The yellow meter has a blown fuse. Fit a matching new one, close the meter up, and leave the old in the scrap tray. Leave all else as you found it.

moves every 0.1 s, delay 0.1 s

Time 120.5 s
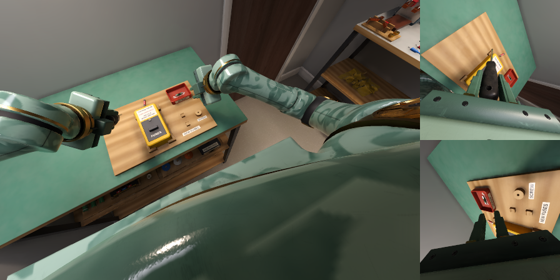C565 R483606350448575542530562427020e579588314 L429585309488583555532451581033e373544242

L515486513493481482500
L517490514492479484500
L517492515492479485500
L515493515492479485500
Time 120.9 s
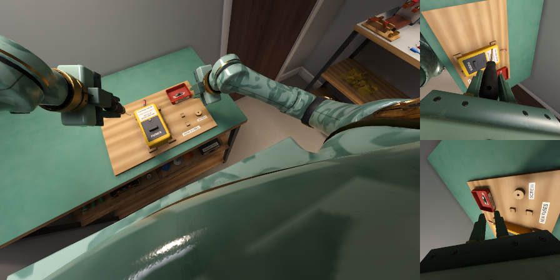C565 R483606350449575542530562427020e579588314 L435580314499590544493456590033e376538250

L512493514491478485500
L510495513491479485500
L508498513491479485500
L505501512491480487500
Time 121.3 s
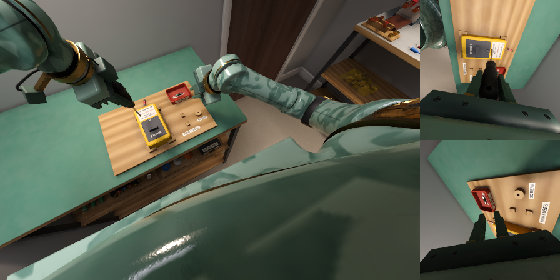C566 R483606350449575542530562427020e579588314 L440577321508595531456475586033e381534257

L501504511492482490500
L498507509493485493500
L497507507495489495500
L497505505497493497500
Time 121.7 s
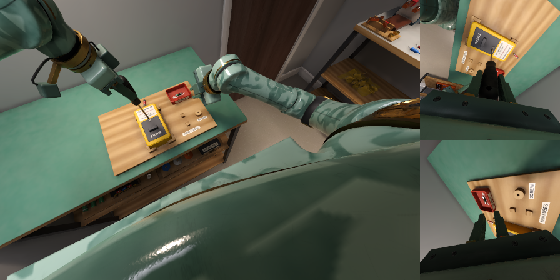C566 R483606350449575542530562427020e579588314 L441579326516596522431495572033e384534261

L498502501498497499500
hold
hold
hold
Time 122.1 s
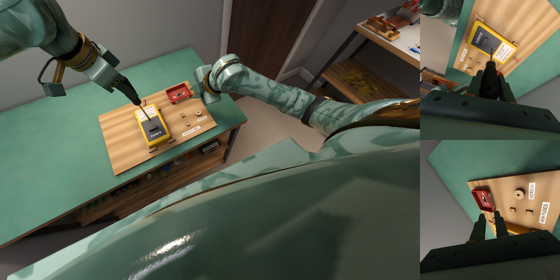C565 R483606350448575542530562427020e579588314 L440580327517597520427499568033e384535261

L497501503
L494503506500501499500
L496504504
L498503501500500500500
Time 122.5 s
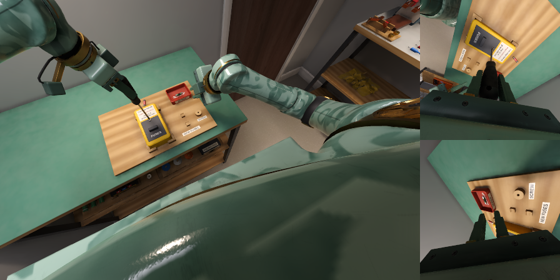C566 R483606350448575542530562427020e579588314 L439581329518596519427500569033e384536261

L500502500
L500503499
L500503499
L500503500
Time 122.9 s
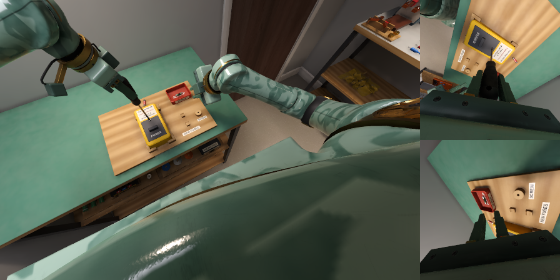C565 R483606350448575542530562427020e579588314 L439582329518596519427500569033e384537262

L500504500
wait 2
L500504500500500500508
hold
L500504500498500502500
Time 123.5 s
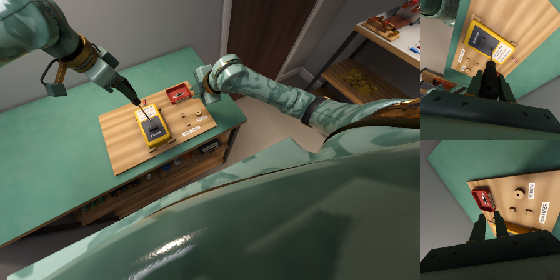C565 R483606350448575542530562427020e579588314 L439582329518596520427500569033e384537262

L500503499495500504500
L500503499493500507508
L500503500491500508500
L500501500491500508500
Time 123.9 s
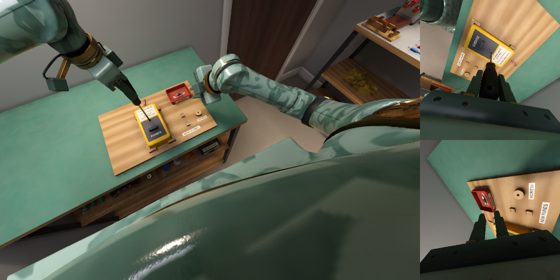C565 R483606350449575542530562427020e579588314 L439583329511599512427500569033e387534265

L500501499492500508500
L500501499494500506500
L500500499496500504500
L500500499498500502500
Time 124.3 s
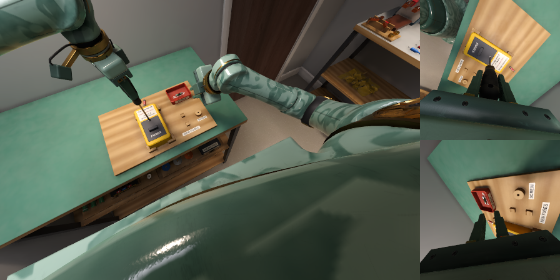C565 R483606350448575542530562427020e579588314 L439583329501600501427500568033e393530270

hold
hold
L500500499500500500490
hold
L500502500
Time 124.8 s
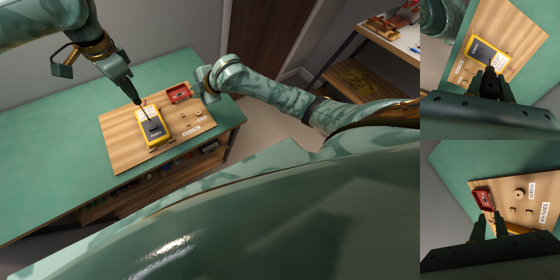C565 R483606350448575542530562427020e579588314 L439583329500600501427500568032e394529271

L500503500499504500500
L500503499500523500500
L500503499500543500500
L500503499500552500500
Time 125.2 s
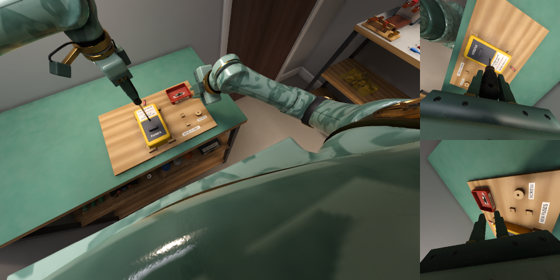C565 R483606350448575542530562427020e579588314 L439583329500600501438500578032e394530271

L500503499500554500500
L500503498500555500500
L500503498500554500500e503521501
L499503499499555500500
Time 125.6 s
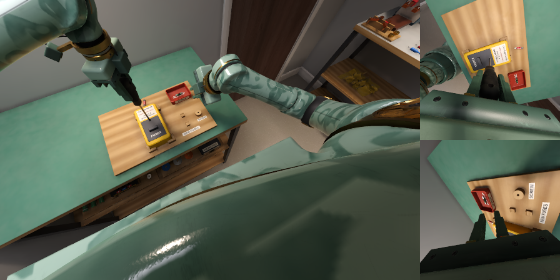C565 R483606350448575542530562427020e579588314 L439583328500600501513499599032e394537271

L499503499499555500500
L499503499500555500500
L499503499500554500500e506522501
L499503499500554500500
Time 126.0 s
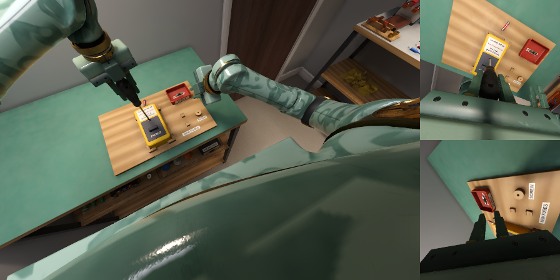C565 R483607350448575542530562427020e579588314 L439583328500600500582499558032e396545272

L499503499500554500500
L499503499500554500500e504511500
L499503500500554500500e501505499
L499503500500554500500e500501500
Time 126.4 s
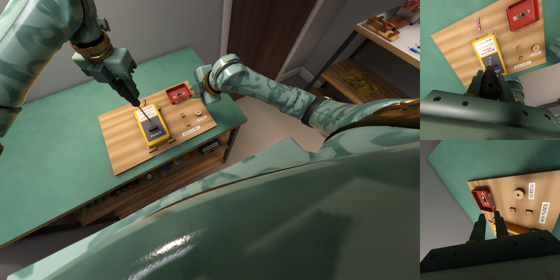C565 R483606350448575542530562427020e579588314 L438583328500600500598500479032e398551272

L499503500500555500500
L499503500500555500500e502506500
L500503500500551500500
L500503500499531500500
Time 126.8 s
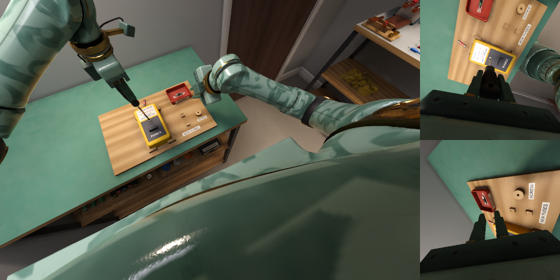C565 R483607350448575542530562427020e579588314 L438583328500600501551500414032e398552272

L500503500499512500500
hold
hold
L500497499
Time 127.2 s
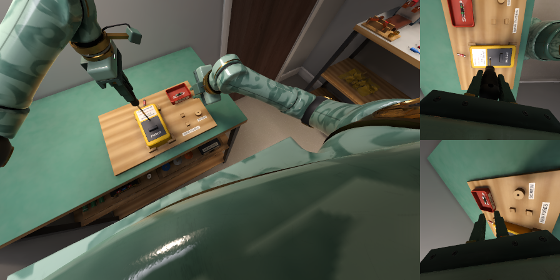C565 R483606350448575542530562427020e579588314 L438583328500600500525500403032e399554272

L500492499500496500500
L500492499500476500500
L500496499500455500500
L500498499500447500500
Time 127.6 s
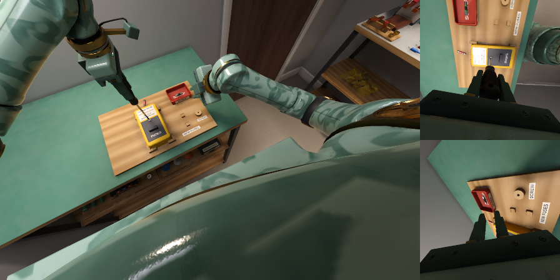C566 R483606350448575542530562427020e579588314 L438581328500600500540500408032e398550272

L501499499500445500500
L501499499500446500500e496485499
L501499500500444500500
L501499500500445500500
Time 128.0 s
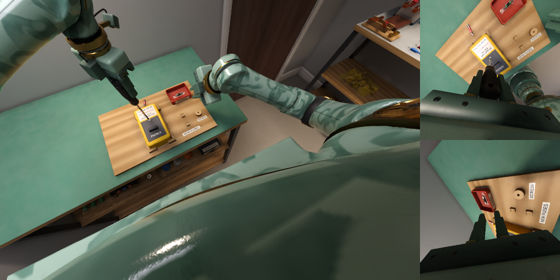C566 R483607350448575542530562427020e579588314 L438581328500600500595500468032e395542272

L501499500500445501500
L501499499500445500500
L501499499500444500500
L500499500500444500500
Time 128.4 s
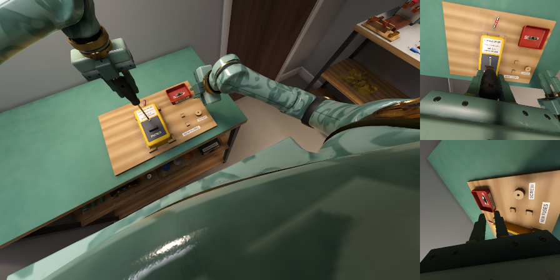C566 R483607350448575542530562427020e579588314 L439581328500600500587500549032e394534271

L500499501500445500500
L501499500500445500500
L501499500500444500500
L501499500500444500500
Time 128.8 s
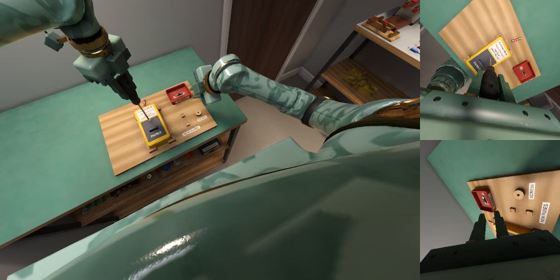C566 R483607350448575542530562427020e579588314 L439581328500600500521500598032e394526271

L500499500500446500500
L499499500500445500500
L500499500499445500500
L500499500499445500500
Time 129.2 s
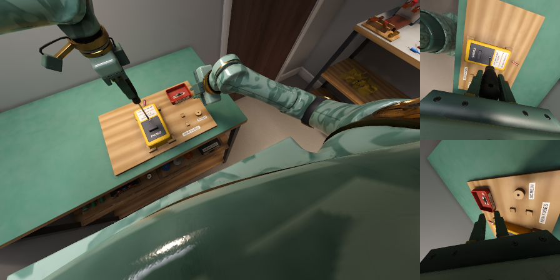C566 R483607350448575542530562427020e579588314 L439581329500600500440500580032e396519271

L500499500500445500500
L499498500500444501500
L499498499500444500500
L499499500500444500500
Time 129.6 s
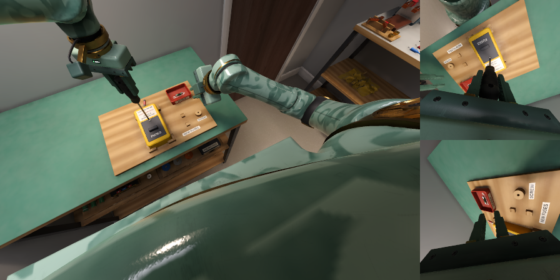C565 R483607350449575542530562427020e579588314 L439581329500600500400500508032e399511271

L499499499500445500500
L500499499500446500500e506489499
L500499499500445501500e502496499
L499500499500444501500e500500500
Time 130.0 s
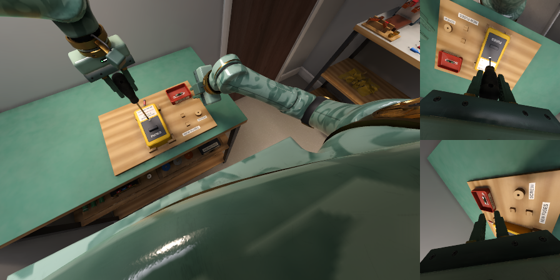C565 R483607350448575542530562427020e579588314 L438581329501600500427500431032e402504270

L500499499500445500500
L500499498500445500500
L501499499500448500500
L500499499500468500500
